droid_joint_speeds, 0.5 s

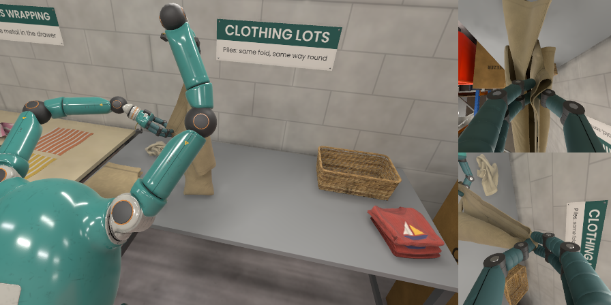R joints 164 65 -63 62 -100 105 -150, 557 -256 609, 78 3 -62, 62 -2 78, 0, tips 0 -7 146, 12 2 147, -12 5 147. L joints 137 53 -87 90 -42 31 56, 561 -132 287, 15 -87 -47, 99 14 7, 0, tips 0 7 147, 12 -6 148, -12 -5 148. Torso joints 357. Base. Camera -400 -606 828, 83 18 -52, 23 -97 4

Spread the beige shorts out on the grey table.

[-0.13, 0.10, 0.00, 0.05, 0.15, -0.17, -0.04, 1.00, 0.000, 0.000, 0.000, 0.000, 0.000, 0.000, 0.000, 0.000, 0.000, 0.40, 0.23, -0.27, 0.03, -0.28, 0.38, 0.14, 1.00, 0.000, 0.000, 0.000, 0.000, 0.000, 0.000, 0.000, 0.000, 0.000, 0.002, 0.000, 0.000, 0.000]
